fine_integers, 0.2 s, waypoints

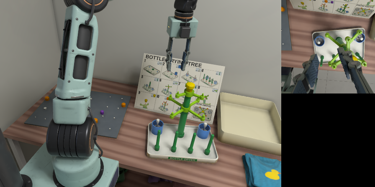R 464 -212 358, 0 -1 -100, 37 -93 1, 45. Base. Camera -325 -262 747, 80 19 -57, 27 -96 5
46373,-21208,35809,30718,5974,-108,4526,0,0,0

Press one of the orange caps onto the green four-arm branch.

47561,-18425,32909,30225,8385,-31,4526,41,16,-5
